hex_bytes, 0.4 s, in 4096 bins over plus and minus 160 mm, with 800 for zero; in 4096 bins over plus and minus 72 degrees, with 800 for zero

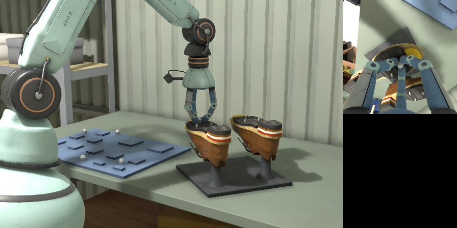R 75 345 1428, 0 100 -1, 68 1 73, 12, tips 0 -13 146, 14 1 146, -9 11 146. Base. Camera 1295, 0 23 97, 100 1 0

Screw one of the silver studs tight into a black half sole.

800800800800800800DAA7F371C85C9607E1882762938881800800800
